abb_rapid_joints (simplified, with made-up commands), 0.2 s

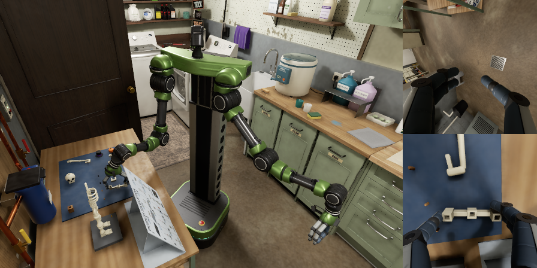R joints -4 6 107 -23 -81 -145, 543 -231 44, -2 0 -100, -83 56 1, 90, tips 0 -55 146, 12 45 147, -12 60 146. L joints 76 45 54 0 -90 -103, 329 834 102, 60 -17 -78, -65 46 -60, 40, tips 0 29 146, 12 -28 147, -12 -28 147. Torso joints 576. Base. Camera 1125 692 1069, -71 -43 -55, -52 85 2
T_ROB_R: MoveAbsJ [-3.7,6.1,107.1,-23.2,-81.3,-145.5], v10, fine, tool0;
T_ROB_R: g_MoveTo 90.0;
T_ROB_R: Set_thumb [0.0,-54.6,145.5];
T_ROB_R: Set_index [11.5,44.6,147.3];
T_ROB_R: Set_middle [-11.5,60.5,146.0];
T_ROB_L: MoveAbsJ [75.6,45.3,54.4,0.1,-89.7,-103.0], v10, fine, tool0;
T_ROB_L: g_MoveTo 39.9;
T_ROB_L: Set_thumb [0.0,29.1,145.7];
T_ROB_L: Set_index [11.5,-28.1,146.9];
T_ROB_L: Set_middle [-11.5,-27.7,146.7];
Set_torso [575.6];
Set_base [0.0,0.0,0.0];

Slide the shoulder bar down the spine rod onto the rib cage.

T_ROB_R: MoveAbsJ [-3.8,6.8,108.8,-23.1,-83.5,-146.4], v80, fine, tool0;
T_ROB_R: g_MoveTo 75.7;
T_ROB_R: Set_thumb [0.0,-47.6,145.5];
T_ROB_R: Set_index [11.5,48.6,147.3];
T_ROB_R: Set_middle [-11.5,46.5,147.0];
T_ROB_L: g_MoveTo 40.0;
T_ROB_L: Set_thumb [0.0,28.4,145.9];
T_ROB_L: Set_index [11.5,-28.5,146.8];
T_ROB_L: Set_middle [-11.5,-27.4,147.0];
